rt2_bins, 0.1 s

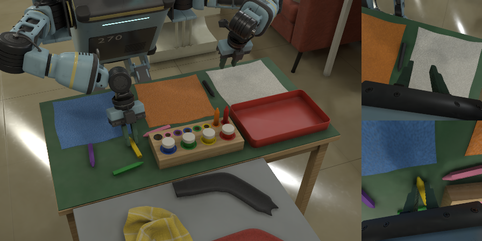R 558 -99 776, 34 3 -94, -11 99 -1, 15. L 387 316 870, -34 0 -94, 0 100 -1, 37. Base. Camera 1518 -305 1731, -70 27 -67, 35 94 1

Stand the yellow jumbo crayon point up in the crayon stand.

0 128 129 140 130 129 127 233 128 128 128 128 128 128 170 128 128 128
